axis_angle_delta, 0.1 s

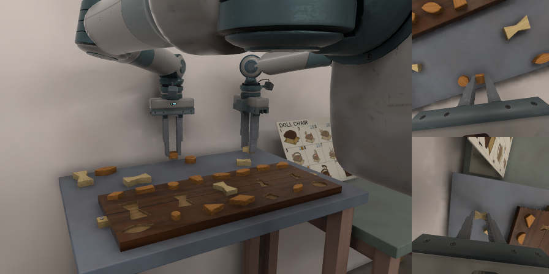R 698 -157 44, 0 0 -100, -100 -5 0, 33. L 752 89 44, 1 0 -100, 17 99 0, 25. Base. Camera -144 419 318, 87 -43 -23, -44 -90 0

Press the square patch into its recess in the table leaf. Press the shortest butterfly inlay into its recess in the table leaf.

right position: -5.1 0.1 1.8; rotation: 0.18 0.19 0.97 1.6; gripper: 2.2
left position: -5.4 -1.4 1.8; rotation: 0.00 0.03 -1.00 9.1; gripper: 1.3
base: 0.0 0.0 0.0
